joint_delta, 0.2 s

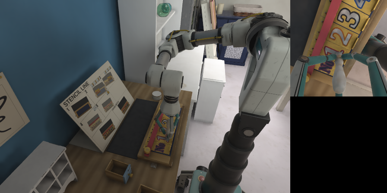R joints 73 16 -94 112 -109 88 97, 310 73 68, 1 1 -100, -100 0 -1, 16, tips 0 -13 199, 12 8 199, -13 9 199. Torso joints 410. Base. Camera 176 634 716, 32 -73 -60, -92 -39 -2

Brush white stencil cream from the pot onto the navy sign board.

R499504498502500500499485t500509497i478491491m522491491 B500500500
